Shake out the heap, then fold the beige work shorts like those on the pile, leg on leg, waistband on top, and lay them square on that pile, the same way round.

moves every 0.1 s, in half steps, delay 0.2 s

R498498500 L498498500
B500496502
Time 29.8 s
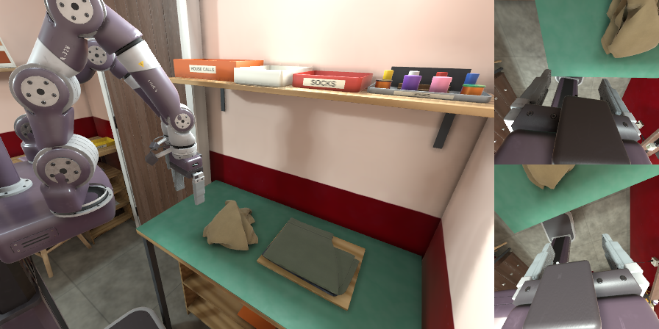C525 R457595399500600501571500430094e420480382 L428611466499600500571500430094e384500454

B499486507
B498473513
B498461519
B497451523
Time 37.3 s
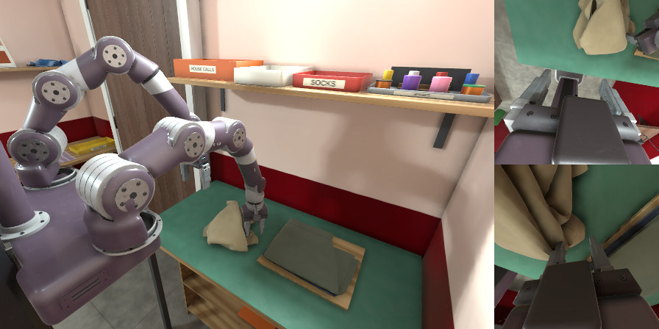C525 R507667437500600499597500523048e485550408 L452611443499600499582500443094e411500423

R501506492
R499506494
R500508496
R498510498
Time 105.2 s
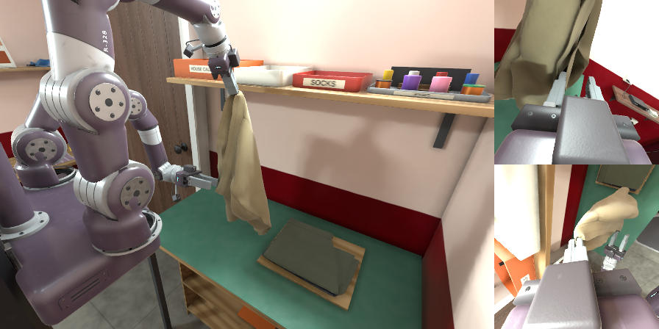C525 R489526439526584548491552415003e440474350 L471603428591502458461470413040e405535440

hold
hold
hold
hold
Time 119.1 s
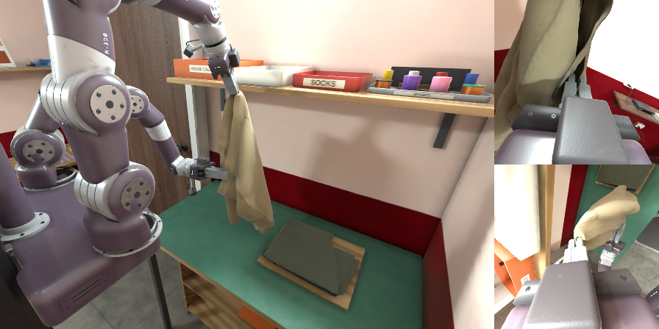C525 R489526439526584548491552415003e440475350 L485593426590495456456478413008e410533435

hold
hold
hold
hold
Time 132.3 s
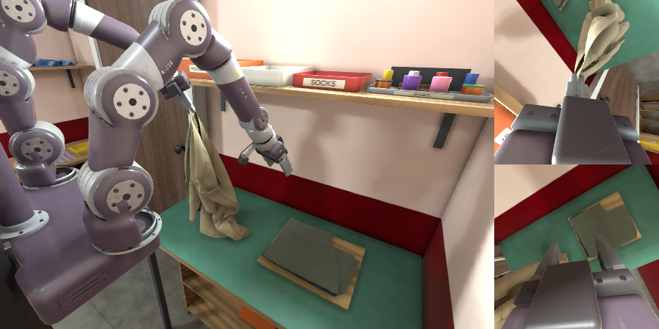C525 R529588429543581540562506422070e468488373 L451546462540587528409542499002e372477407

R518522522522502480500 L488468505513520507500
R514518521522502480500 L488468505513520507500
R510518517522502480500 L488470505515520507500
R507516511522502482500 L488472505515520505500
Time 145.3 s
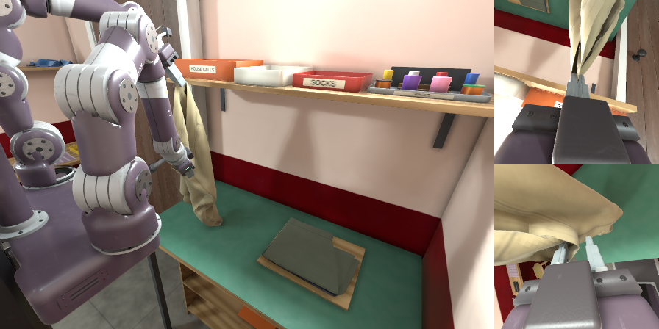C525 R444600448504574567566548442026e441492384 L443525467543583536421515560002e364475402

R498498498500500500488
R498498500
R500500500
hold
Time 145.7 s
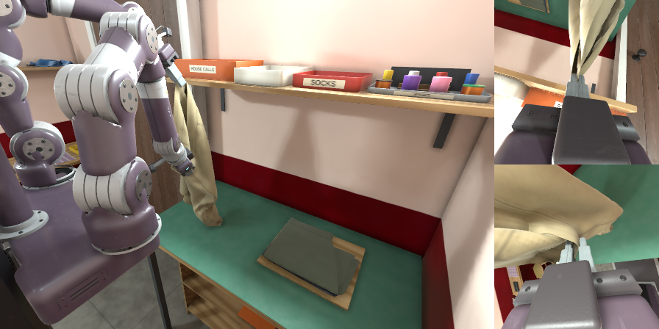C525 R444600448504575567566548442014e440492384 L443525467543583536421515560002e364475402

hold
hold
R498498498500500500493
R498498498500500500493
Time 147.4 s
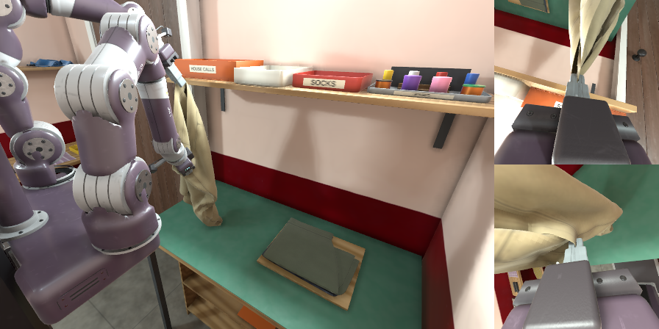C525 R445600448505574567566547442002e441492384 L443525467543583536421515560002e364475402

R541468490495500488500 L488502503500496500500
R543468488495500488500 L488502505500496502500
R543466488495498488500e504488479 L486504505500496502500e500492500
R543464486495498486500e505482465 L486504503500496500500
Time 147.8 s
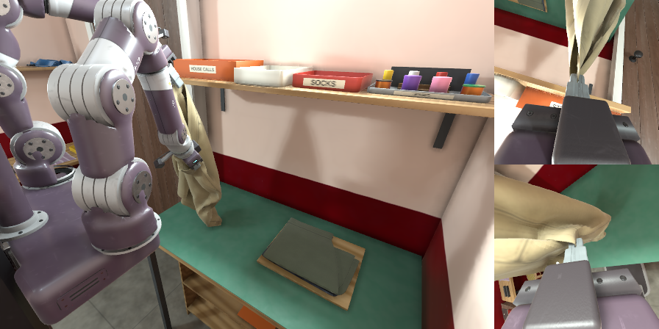C525 R454593446510576565570541441002e443487377 L440526468542583536420515558002e363475402

R543462484495500486500e502484464 L486504503500496500500
R542462482493500489500 L484504504
R544460481493498489500 L484502506500496502500
R542464480491498489500 L484506506498494502500
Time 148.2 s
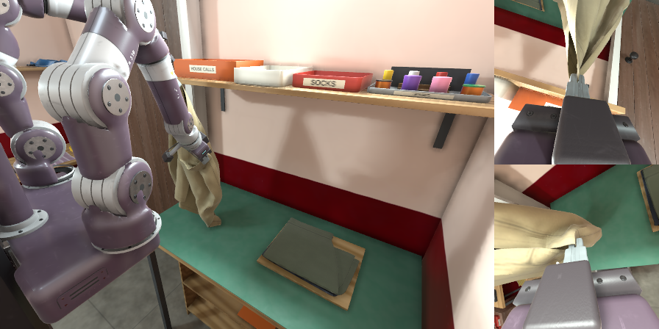C525 R463586444516577562574532441002e444483370 L438527470541584537418515555002e363475401

R540464476491496489500e499478474 L483506506498494500500e500502500
R538466474489496489500 L483506506500496500500
R532470475489496491500 L483504506500496500500
R525474473489496493500 L484504504500496502500
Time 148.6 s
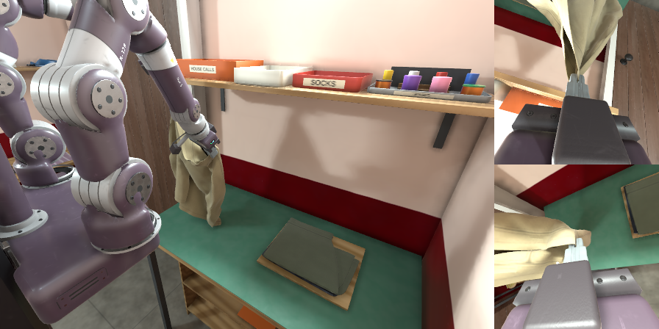C525 R471578440520579558577523441002e444479363 L435529471539584537416515552002e363475401

R523476471487496493500 L484504504500494502500
R523472473487496493500 L482504504
R524466475487494493500 L483506506500496500500
R522462482489494493500 L483506506498494500500
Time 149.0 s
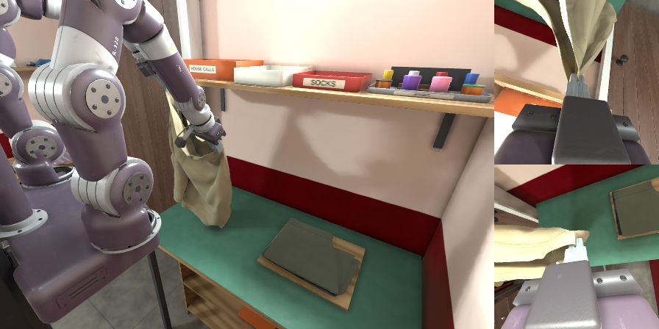C525 R477573435523582552581514443002e443477358 L431530473537585538414515549002e362475401

R521456486491494495500 L482506504498494502500
R521452490491494495500 L482506504500494502500
R519450492493496495500 L482506504
R517450494495496494500 L484504504500496500500
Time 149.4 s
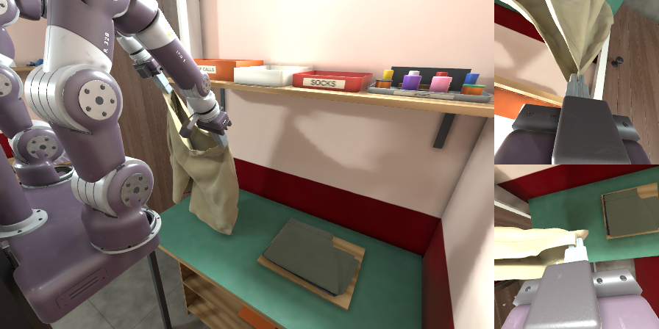C525 R481565431524585547584507446002e442475353 L428532474535585539413515546002e362475400

R516450494495494494500 L484504504498494500500
R516450496495494494500 L484504504
R514450497495496494500 L486504503500496502500
R510452497497496494500 L486502501500496502500
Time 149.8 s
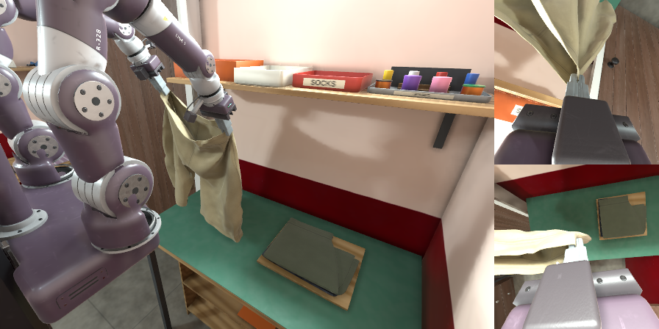C525 R485555430525586545586502449002e440474349 L425534475534586539411515543002e361475400

R508454497498496496500 L486502501500496500500
R508454497498496496500 L488504501500496500500
R506456495498496496500 L488504501
R504456496498496496500 L488504501498496500500
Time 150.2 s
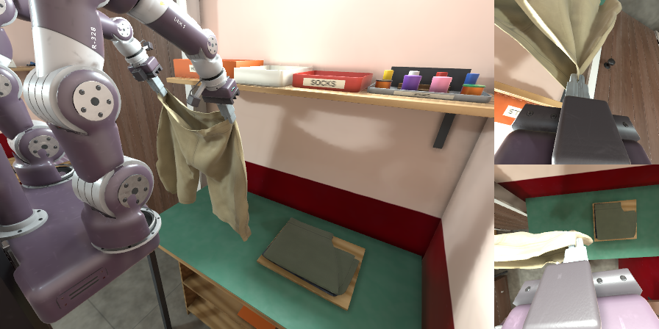C525 R488544430526586543588498452002e439474347 L422535476532586540410515541002e361475399

R500468498498496498500 L490502501
R500484498
hold
hold
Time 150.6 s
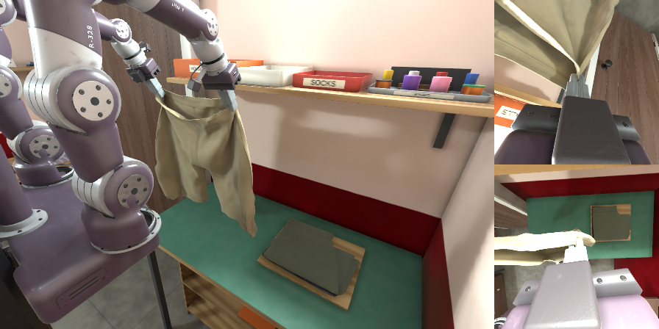C525 R488536430526587543589495455002e438473346 L420536477531586539409515538002e360475399

hold
hold
R498498498
hold
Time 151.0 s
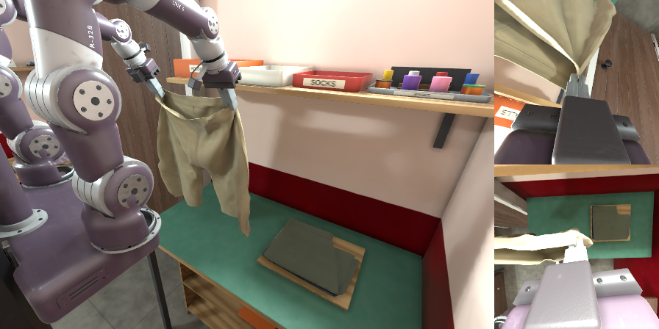C525 R489536430526587542589495455002e438473346 L420536477531587539409515538002e360475399

hold
hold
hold
hold
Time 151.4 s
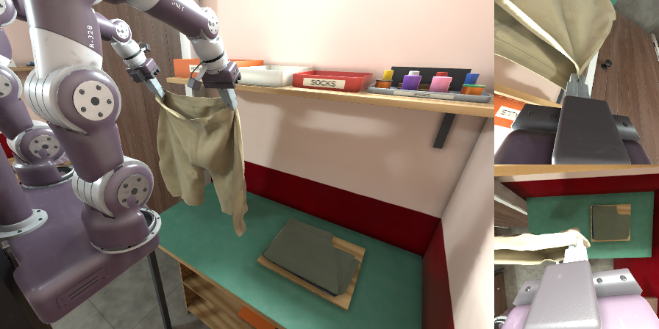C525 R488536430526587543589495455002e438473346 L420536477531587539409515538002e360475399

hold
hold
hold
hold
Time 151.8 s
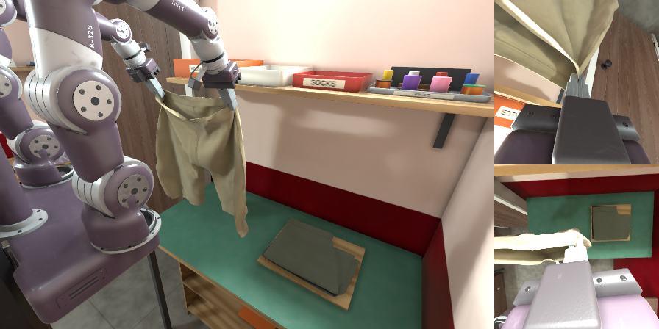C525 R488536430526587543589495455002e438473346 L420536477531587539409515538002e360475399

hold
hold
hold
hold
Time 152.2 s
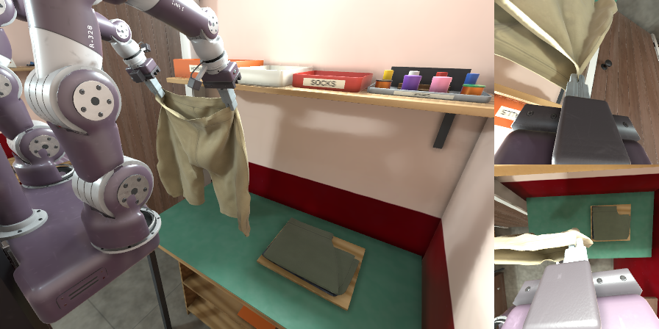C525 R488536430526587543589495455002e438473346 L420536477531587539409515538002e360475399

hold
hold
hold
hold
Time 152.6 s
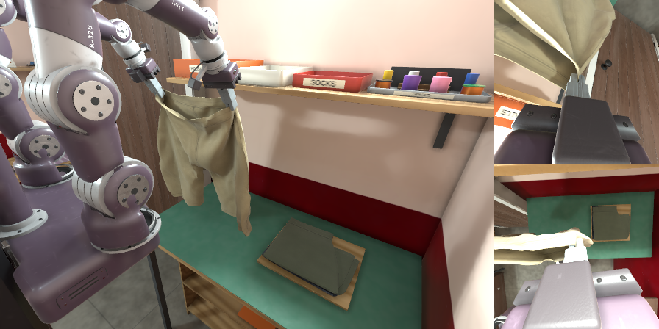C525 R488536430526587543589495455002e438473346 L420536477531587539409515538002e360475399

hold
hold
hold
hold
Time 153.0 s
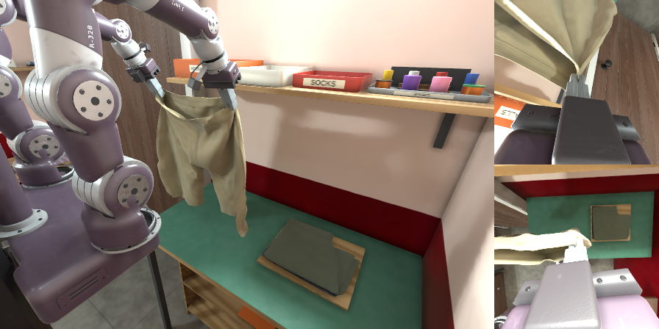C525 R488536430526587543589495455002e438473346 L420536477531587539409515538002e360475399

hold
hold
hold
hold
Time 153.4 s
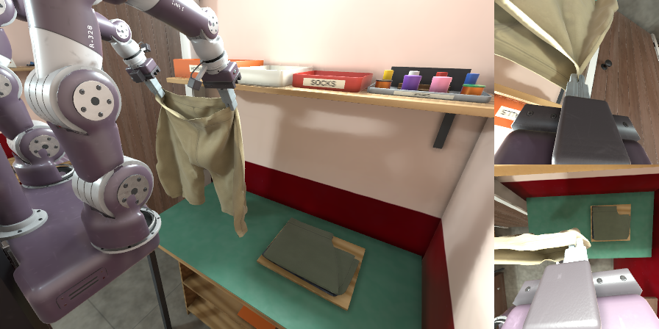C525 R488536430526587543589495455002e438473346 L420536477531587539409515538002e360475399

hold
hold
hold
hold
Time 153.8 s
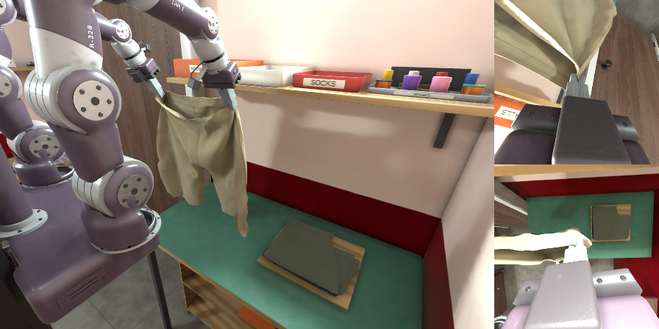C525 R488536430526587543589495455002e438473346 L420536477531587539409515538002e360475399

hold
hold
hold
hold
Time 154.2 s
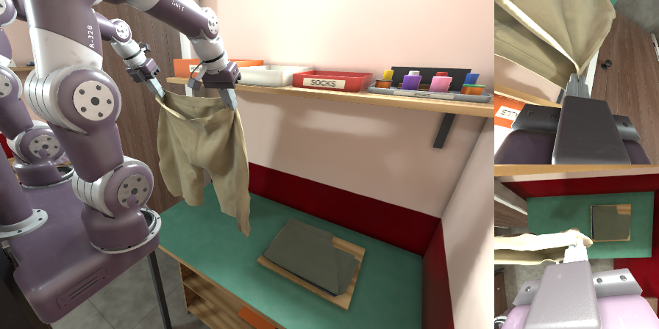C525 R488536430526587543589495455002e438473346 L420536477531587539409515538002e360475399

hold
hold
hold
hold
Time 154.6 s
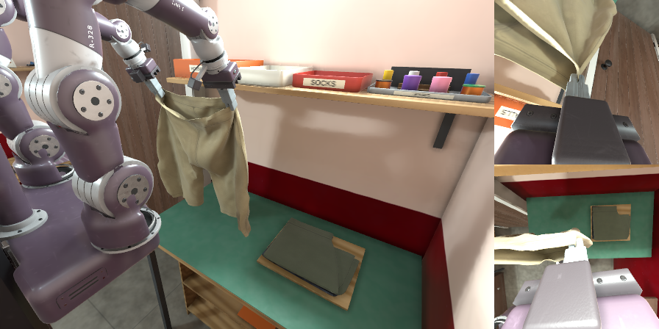C525 R488536430526587543589495455002e438473346 L420536477531587539409515538002e360475399

hold
hold
hold
hold
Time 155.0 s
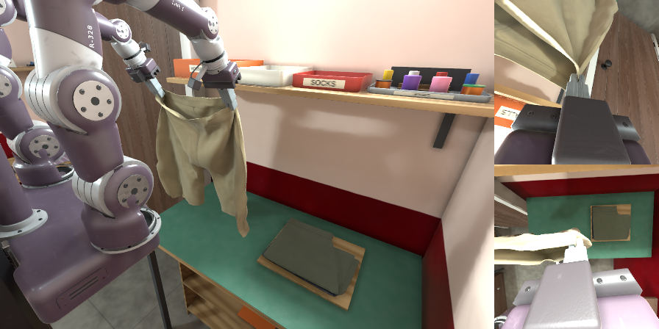C525 R488536430526587543589495455002e438473346 L420536477531587539409515538002e360475399

hold
hold
hold
hold
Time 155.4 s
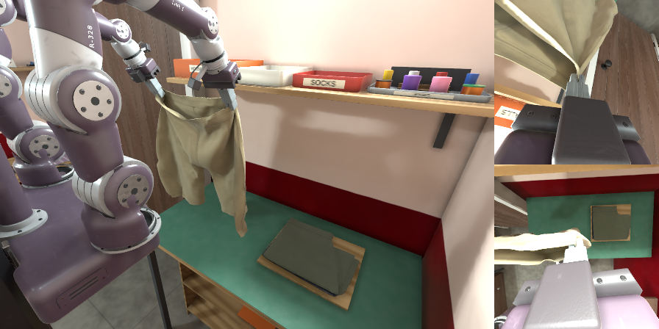C525 R488536430526587543589495455002e438473346 L420536477531587539409515538002e360475399

hold
hold
hold
hold
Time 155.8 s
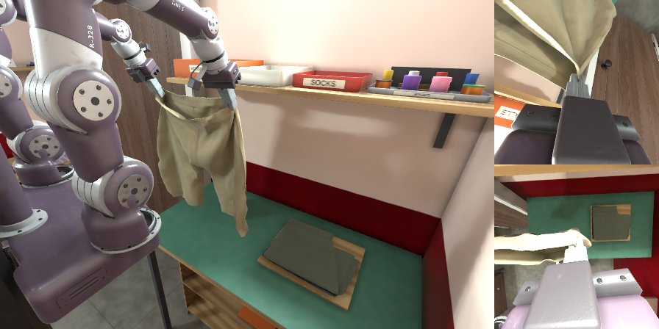C525 R488536430526587543589495455002e438473346 L420536477531587539409515538002e360475399

hold
hold
hold
hold
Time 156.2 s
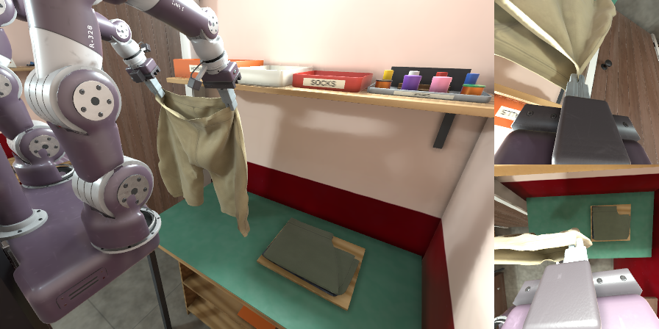C525 R488536430526587543589495455002e438473346 L420536477531587539409515538002e360475399

hold
hold
hold
hold
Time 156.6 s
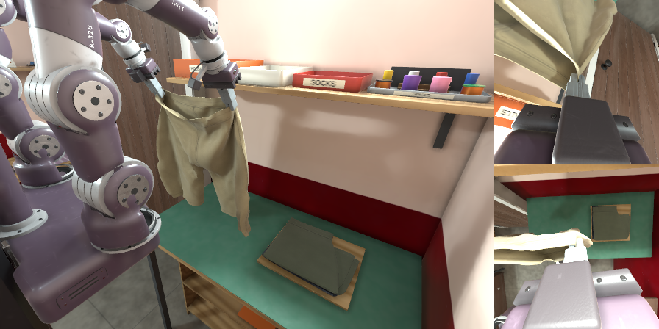C525 R488536430526587543589495455002e438473346 L420536477531587539409515538002e360475399

hold
hold
hold
hold
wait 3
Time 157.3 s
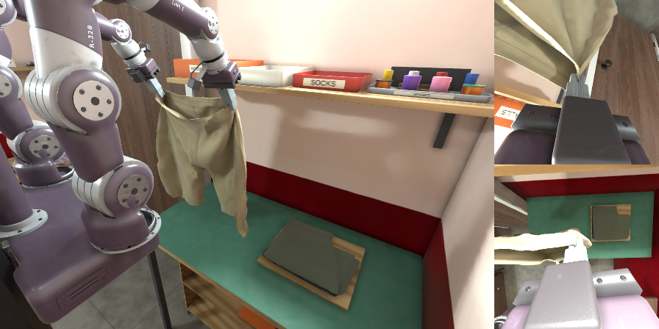C525 R488536430526587543589495455002e438473346 L420536477531587539409515538002e360475399

hold
hold
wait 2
R502498498 L496498500
R504498496 L494498501
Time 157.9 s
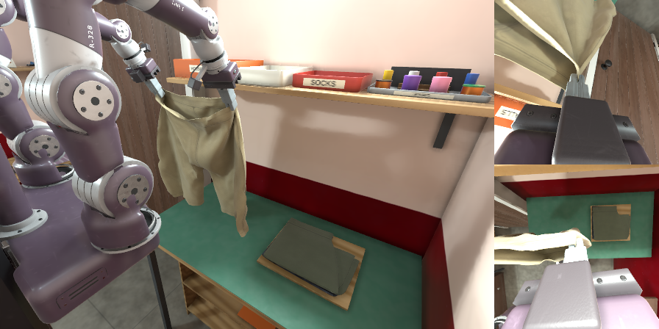C525 R488536430526587543589495455002e438473346 L420536477531587539409515538002e360475399

R503498494 L492498503
R505498493 L492496503
R505498493 L492496503
R505498493e500502500 L492498503e500492502
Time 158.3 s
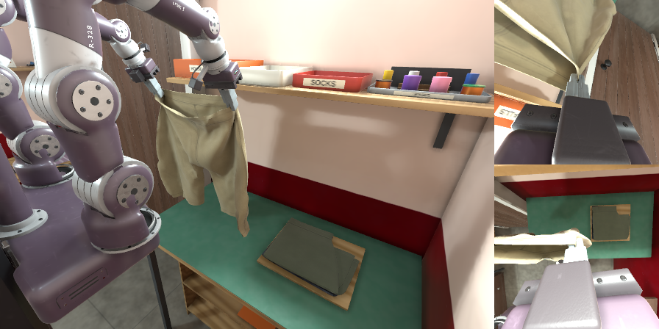C525 R489536429526587543589495455002e438473346 L419536477531587539409515538002e360475399

Re500498500
hold
hold
hold
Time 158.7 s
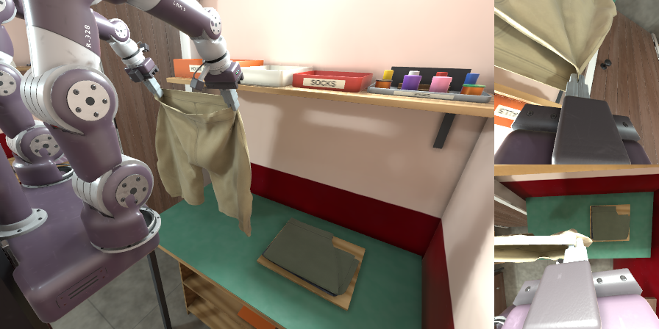C525 R490536429526587543589495455002e438473346 L418536478531586539409515539002e361474399

hold
hold
hold
hold
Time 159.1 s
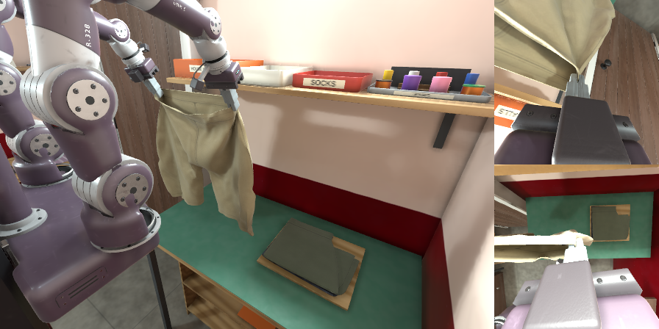C525 R490536429526587543589495455002e438473346 L418536478531586539409515539002e361474399

hold
hold
hold
hold
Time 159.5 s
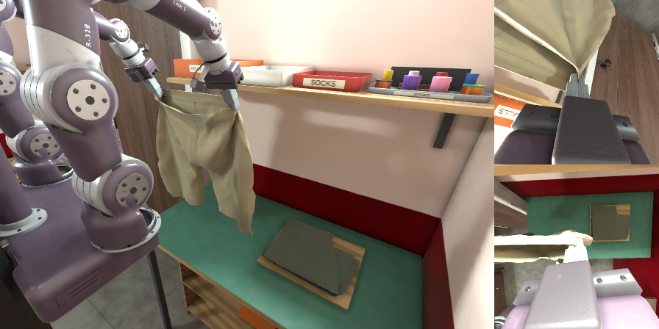C525 R490536429526587543589495455002e438473346 L418536478531586539409515539002e361474399

hold
hold
hold
hold
